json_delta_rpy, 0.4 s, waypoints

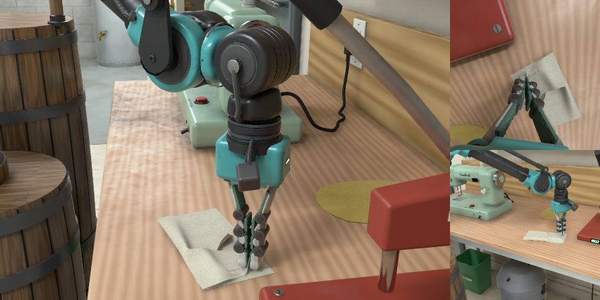R 708 478 21, 0 0 -100, -49 -87 0, 1. Camera 1287 344 392, -92 16 -36, 17 99 0

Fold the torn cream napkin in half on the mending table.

{"arm": {"position": {"x": -6.0, "y": -9.6, "z": 9.1}, "rotation": {"roll": -6.6, "pitch": 3.6, "yaw": -1.5}, "grip": 0.00}}
